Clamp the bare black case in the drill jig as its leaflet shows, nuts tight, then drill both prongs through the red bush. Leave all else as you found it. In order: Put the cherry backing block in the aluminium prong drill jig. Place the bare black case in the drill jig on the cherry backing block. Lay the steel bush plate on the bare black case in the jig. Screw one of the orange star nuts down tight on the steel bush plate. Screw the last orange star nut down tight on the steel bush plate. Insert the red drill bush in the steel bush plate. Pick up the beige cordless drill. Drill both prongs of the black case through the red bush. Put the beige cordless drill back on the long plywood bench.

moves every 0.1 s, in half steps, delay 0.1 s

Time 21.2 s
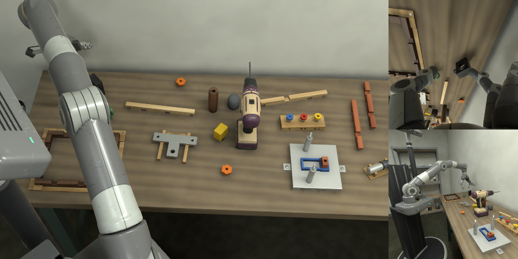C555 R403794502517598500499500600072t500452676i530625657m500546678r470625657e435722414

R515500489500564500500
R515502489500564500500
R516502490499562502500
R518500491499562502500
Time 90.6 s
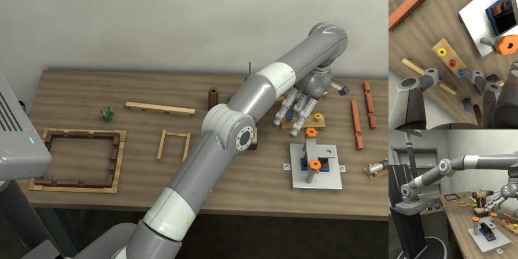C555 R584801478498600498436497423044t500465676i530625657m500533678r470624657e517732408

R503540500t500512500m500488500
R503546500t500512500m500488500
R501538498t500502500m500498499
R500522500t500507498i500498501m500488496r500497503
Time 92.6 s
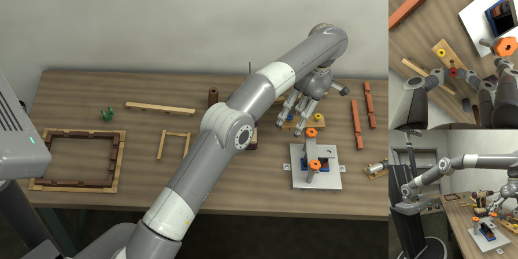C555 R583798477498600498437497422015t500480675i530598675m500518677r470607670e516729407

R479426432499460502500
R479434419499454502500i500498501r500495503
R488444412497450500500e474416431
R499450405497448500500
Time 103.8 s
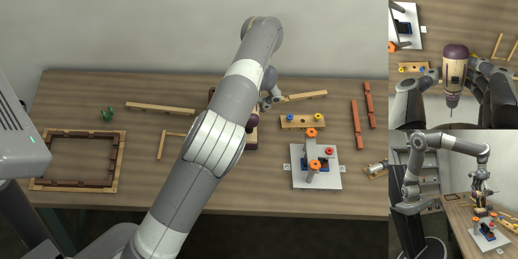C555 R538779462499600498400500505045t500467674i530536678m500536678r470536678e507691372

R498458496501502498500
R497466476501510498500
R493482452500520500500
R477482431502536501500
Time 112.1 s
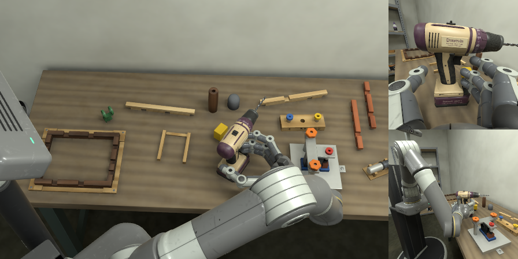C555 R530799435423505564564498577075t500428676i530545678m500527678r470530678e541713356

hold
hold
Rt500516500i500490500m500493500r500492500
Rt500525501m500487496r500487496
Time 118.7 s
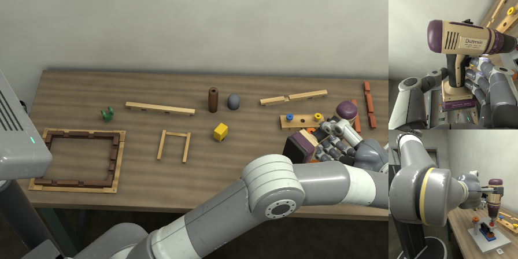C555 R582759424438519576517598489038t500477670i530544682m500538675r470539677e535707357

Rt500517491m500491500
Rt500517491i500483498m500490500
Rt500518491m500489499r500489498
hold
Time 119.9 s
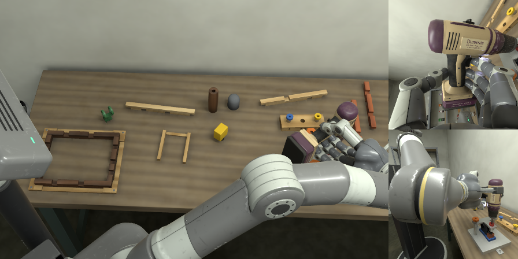C555 R582759424438520576517598489035t500479670i530545682m500537677r470540678e535707357

hold
hold
R496504502
R495510503503498497500
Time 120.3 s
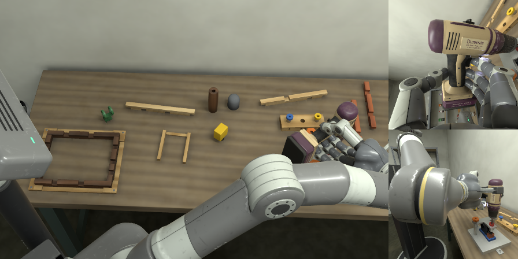C555 R582759424438520576517598489035t500479670i530545682m500537677r470540678e535707357

R495510503
R496504505501500498500
R497502503
R497504503
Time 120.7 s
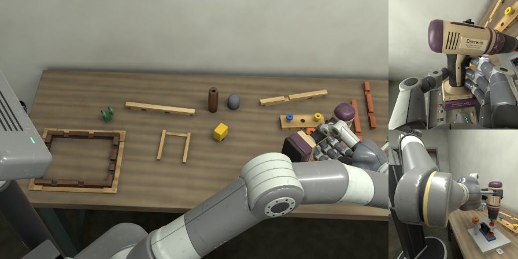C555 R581762425439521576518598488035t500479670i530545682m500537677r470539678e534707358

R500508503500498500500
R500508503
R500508503i500485498m500495498
R502508501
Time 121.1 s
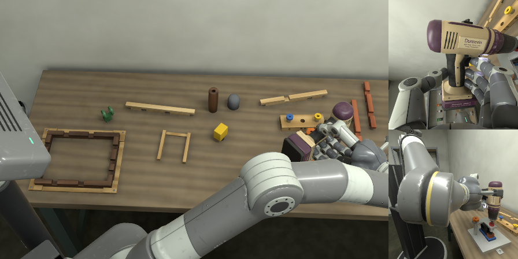C555 R581762425438522576519597488035t500478670i530543682m500536677r470538678e534707359

Rm500495498r500491499
R503508503499500502500i500485498m500493497r500490498
Rm500491497
R503508503m500490497
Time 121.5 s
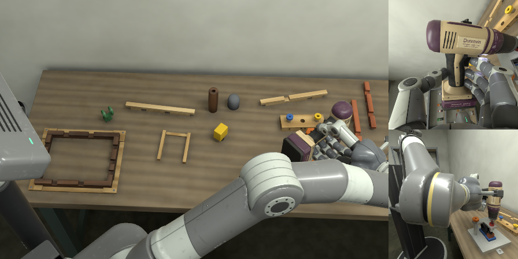C555 R580762426438521575518598487035t500478670i530542682m500535676r470538677e535707359

R504508501
R504508501
Rm500498501
R504508501m500497502
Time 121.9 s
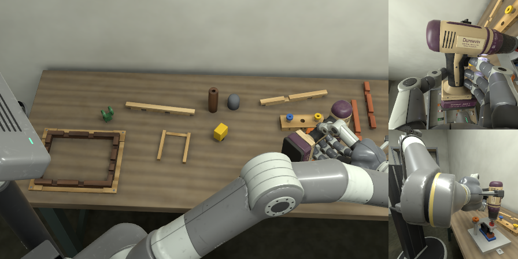C555 R581762426438521575518598487034t500477670i530542682m500534675r470537677e535708359

R504510501497502500500m500496502
R504510501m500494501
Rm500492499
R504512501m500492497
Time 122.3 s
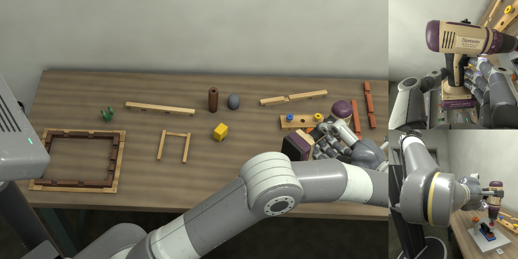C555 R581762426438521576517598487035t500477670i530542682m500535678r470537677e535707359

R504512501
Rm500501498
R504512501m500501498
Rm500501498
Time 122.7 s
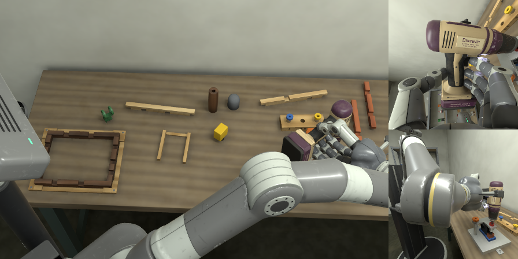C555 R581762426438521576517598487035t500477670i530542682m500535677r470537677e535707360

R504514501m500498498
Rm500496498
Rm500494499
R504516501
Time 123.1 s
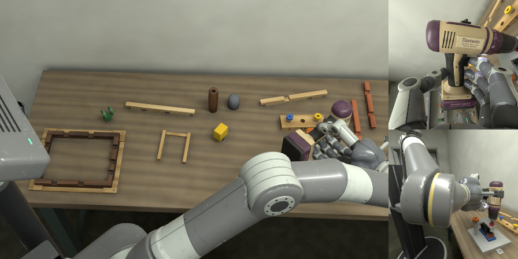C555 R581762426438521576517598487035t500477670i530542682m500535675r470537677e535707360

hold
Rm500498502
Rm500495502
Rm500494502
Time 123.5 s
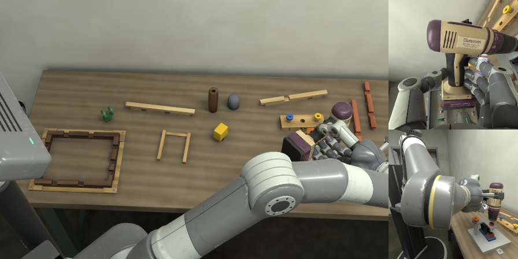C555 R581764426438521576517598486035t500478669i530542682m500535676r470537677e535708360

Rm500492500
Rm500490497
Rm500492497
Rm500499498
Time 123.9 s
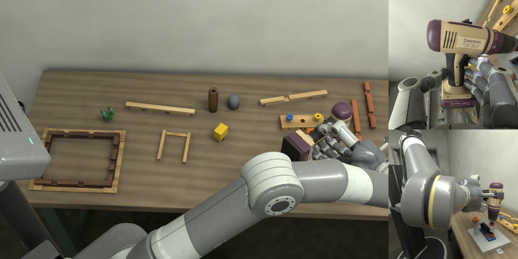C555 R581763426438521576517598487034t500478669i530542682m500535678r470537677e535708360

Rm500500498
Rm500500498
Rm500498498
Rm500495498
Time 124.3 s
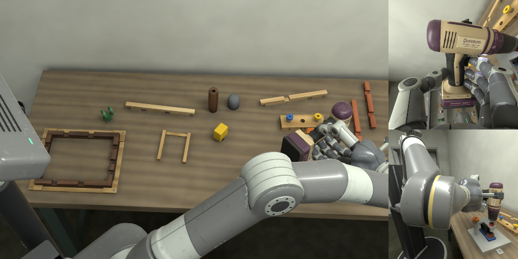C555 R581763426438521576517598487035t500479669i530542682m500536676r470537677e535708360

Rm500493499
hold
Rm500496502
Rm500494502
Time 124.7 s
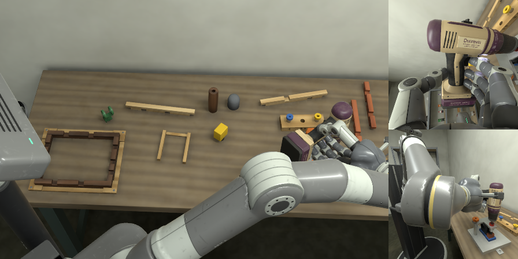C555 R581764426438521576517598486034t500479669i530542682m500535675r470537677e535708360

Rm500493501
Rm500491500
R506508500500498500500m500490498
R507512495504498501500m500491498
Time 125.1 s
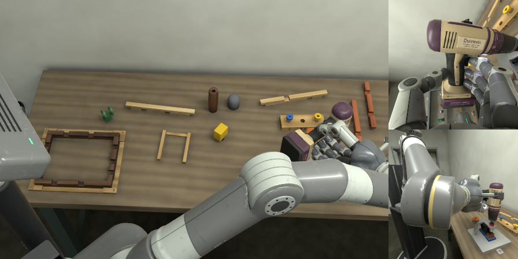C555 R581764426438521576517598486033t500479669i530542682m500535678r470537677e535708360

R509514492507500504500
R512512489507500504500
R511510491505500504500
R508510494
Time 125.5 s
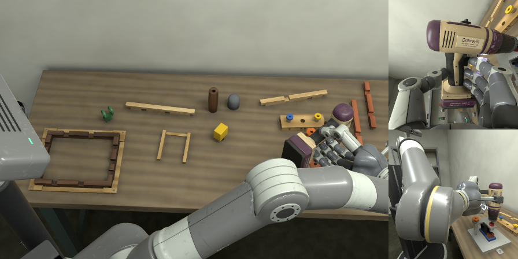C555 R582764424437516576515599492033t500478669i530541682m500534677r470537677e538710357

R505510497500502500500
hold
R503496500m500496498r500489498
Rt500517491
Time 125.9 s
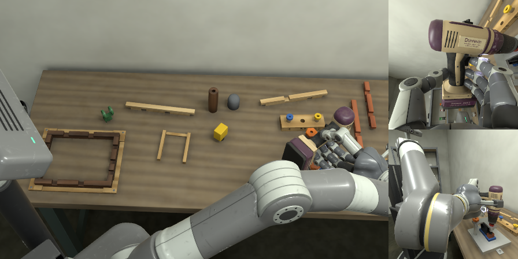C555 R583766424437516576514599491033t500481669i530543682m500537677r470539677e539711357

Rt500518491r500489498
Rt500518490m500492497
Rt500518490m500489498
Rt500518489m500487497
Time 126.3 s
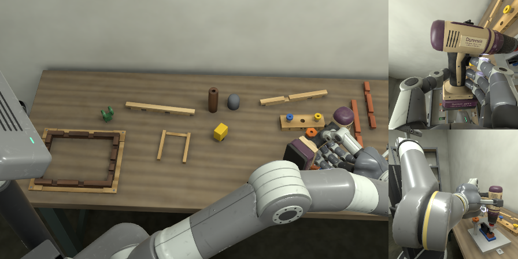C555 R583766423437516576514599491033t500482668i530545682m500539676r470540678e539711357

hold
hold
hold
R501494498503500500500m500494500
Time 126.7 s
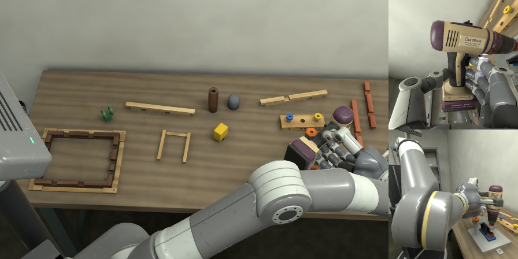C555 R583765423437516576514599491032t500482667i530544682m500538676r470540678e539711357

R500484497504500501500m500489499
R500474497m500488498
R497464497504500501500t500516491i500481497m500487497
R497456497
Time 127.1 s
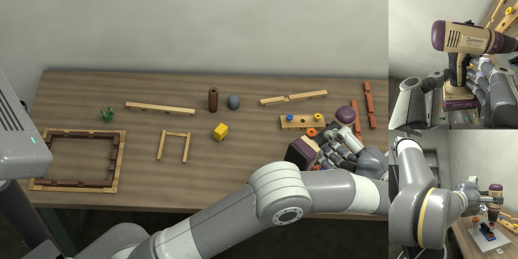C555 R583762423437515577514599493032t500484666i530546682m500540677r470542678e538710356

R498452499503500500500
R497448500
R497448500e491486482
R498446499e493486481
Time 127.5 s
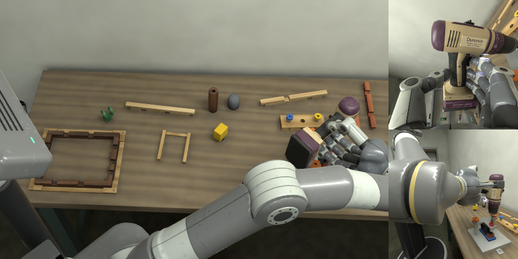C555 R583754423438514577514599493032t500484666i530546682m500539676r470542678e536707354

R500448497
R498466499
hold
R500496500
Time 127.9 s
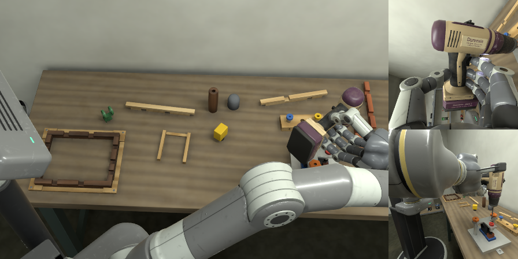C555 R583744423437514577514599493032t500484666i530546682m500539676r470542678e534704352

hold
hold
hold
hold
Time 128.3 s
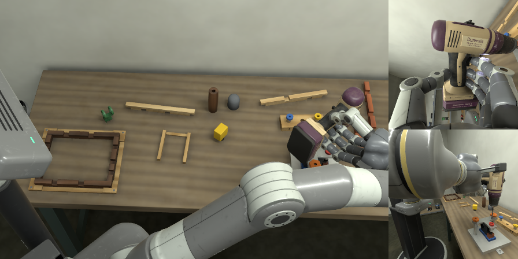C555 R583744423437514577514599494032t500484666i530546682m500540676r470542678e534704352

hold
Ri500503500
Ri500509500
Ri500510500
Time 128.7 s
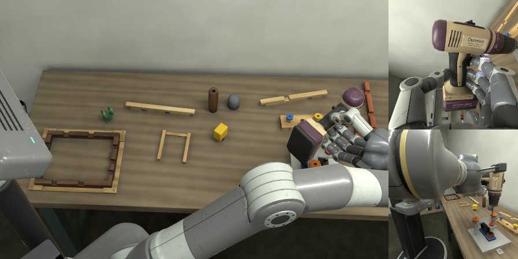C555 R583744423437514577514599494032t500486665i530550682m500541676r470542678e534704352

Rt500514491m500484497r500484497
Rt500514491i500500499
Rt500514491i500494499m500482497
hold
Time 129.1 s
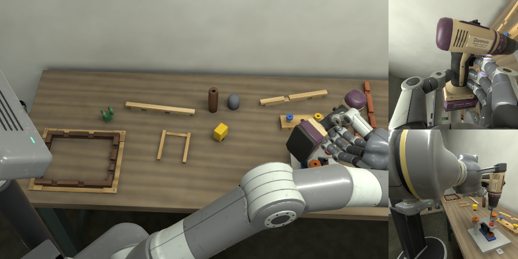C555 R583744423437514577514599494031t500489663i530556682m500544676r470544678e534704352

hold
hold
hold
hold
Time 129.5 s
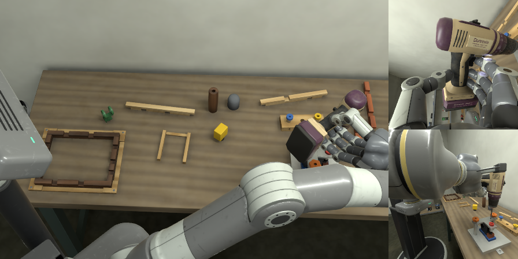C555 R583744423437514577514599494031t500489663i530555681m500543676r470544678e534704352

hold
hold
Ri500510500
Ri500514499
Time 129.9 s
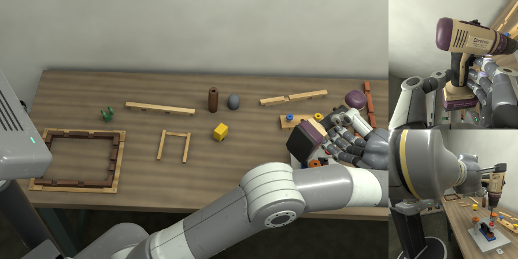C555 R583744423437514577514599494031t500489663i530555681m500543676r470544678e534704352

Rt500514491i500514498
Rt500514490i500514498m500480497
Rt500514490i500514498
Rt500514489i500514498
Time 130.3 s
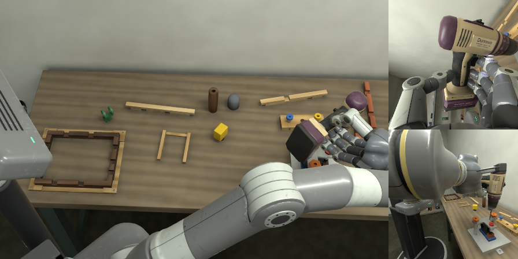C555 R583744423437514577514599494030t500492661i530561682m500546676r470546678e534704352

Rt500514489i500514498
hold
hold
R498486499
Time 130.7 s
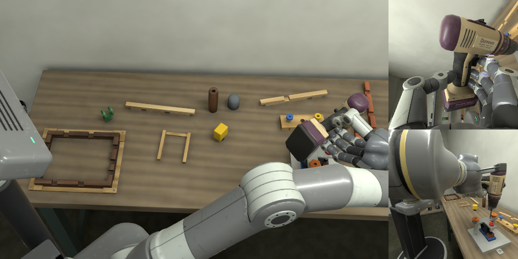C555 R583744423437514577514599494030t500495659i530564682m500548676r470547678e534704352

R496478499503500497500e496492489
R476478506512498489500e487482481
R453490513524494478500
R439510517530494470500
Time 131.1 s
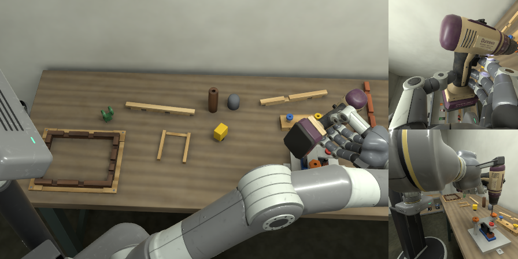C555 R580741424437512577519598500029t500495658i530564682m500548676r470547678e532702350

R435526518531494469500
R439538517533494467500
R442544514534494466500
R443546512531496466500
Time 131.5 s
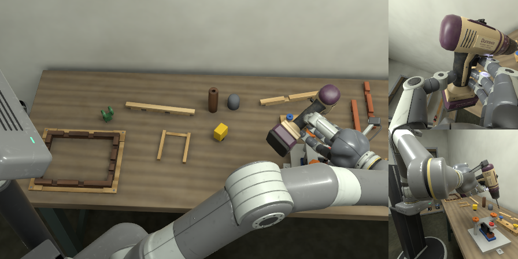C555 R567747428436509577539590521029t500495658i530564682m500548676r470547678e527697348

R444546510531496466500
R443548509532496465500
R445552509532496465500
R445552506532496465500
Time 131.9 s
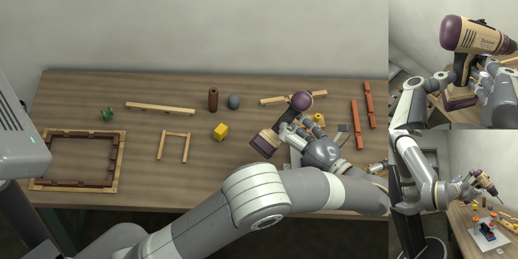C555 R554759431436506577558569543029t500495658i530564682m500548676r470547678e525695347

R445554503531498463500
R443554502531498463500
R443556499531498463500
R443560496529498462500
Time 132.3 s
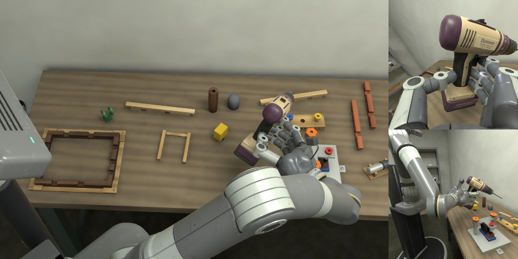C555 R540773432436504577573535558029t500495658i530564682m500548676r470547678e527696345

R441562495529498462500
R444564492528496464500
R448564490527496465500
R458558491523498470500i500514497
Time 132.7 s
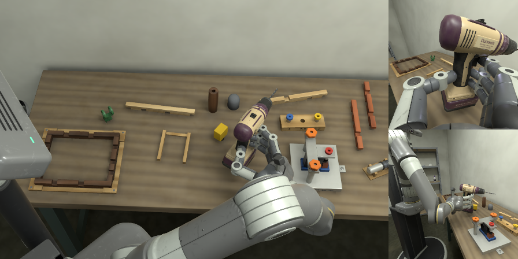C555 R528788431436505577577502564029t500495658i530564682m500548676r470547678e531700344

R471548491518498476500
R485526493
R495506496502500494500
hold
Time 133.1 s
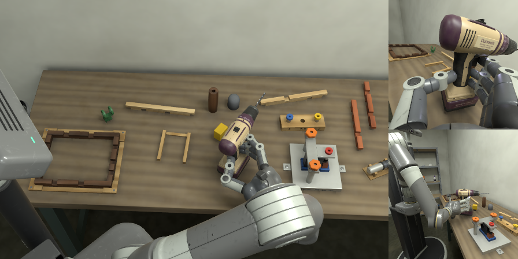C555 R523797429436505577576486564029t500495658i530564682m500548676r470547678e537706342

hold
R497508503503504497500
R495518506504508495500
R496518505501508498500
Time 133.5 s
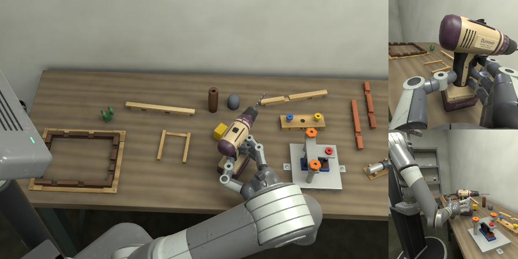C555 R522799430438506578577485562029t500495658i530564682m500548676r470547678e537705342

R500512500499504504500
R501506498
Ri500508499
R500504500497500500500i500510499
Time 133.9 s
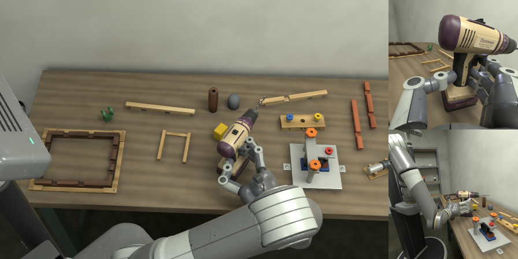C555 R522801430440505580579485560029t500495658i530566681m500547676r470547678e539708343

Ri500512498
Rt500494501m500509501r500512500
Rt500480510m500514500r500514500
Rt500480510i500508497m500514500r500514500
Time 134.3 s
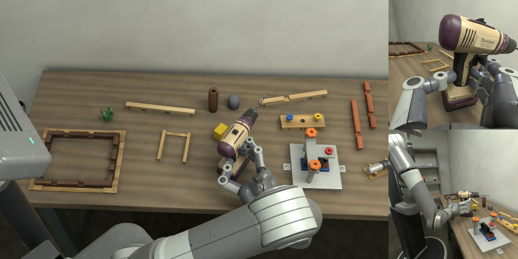C555 R522801430440505580579485560034t500494658i530569682m500551677r470551679e538708343

R500502500t500479509i500505497m500514499r500514499
R500502500499500502500t500480505i500500499m500505500r500505499
Rt500483504i500495500m500501501r500500499
Rt500484505m500498501r500497500
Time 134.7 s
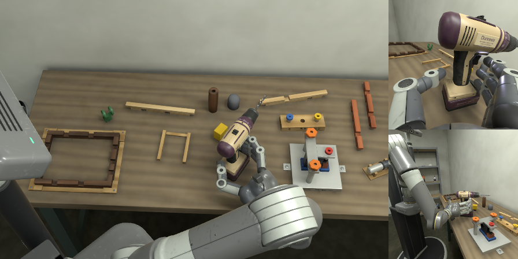C555 R522802431440506580579487560073t500469669i530576679m500565677r470565678e539708343

Rt500488505i500496500
Rt500490504
Rt500492503i500500499
Ri500500499
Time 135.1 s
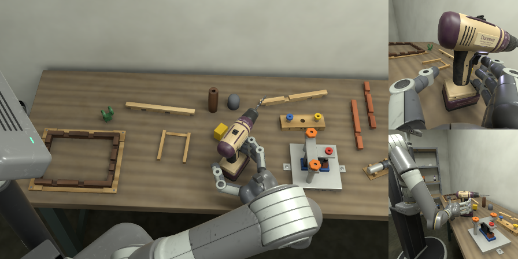C555 R522802431440506580579487560084t500456674i530571679m500563678r470563678e539708343

Rt500496501
hold
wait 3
R500502500
hold
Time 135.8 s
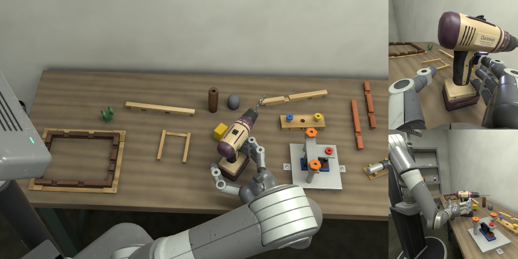C555 R522802430440506580579487560090t500450676i530570678m500563678r470562678e539708343

hold
hold
R513498482e497496497
R527496465e499496486
R531496460e502500476
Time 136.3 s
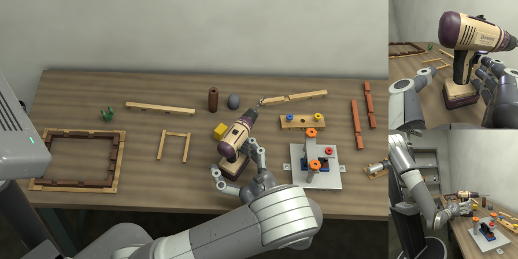C555 R523802429440506580579487560090t500450676i530570678m500563678r470562678e539708343

R529498462
R529498462
R525496464
R517498477
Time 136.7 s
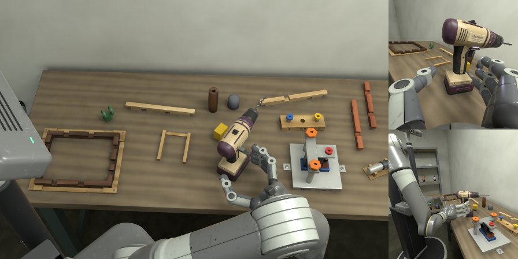C555 R530801420440506580579487560090t500450676i530570678m500563678r470562678e539708337

hold
hold
hold
R520484480499484483500
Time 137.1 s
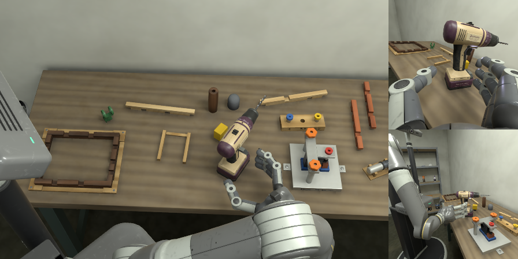C555 R532801417440506580579487560090t500450676i530570678m500563678r470562678e539708335

R538464464497468463500
R538444474497458451500
R524430494498452443500
R511426512498450441500
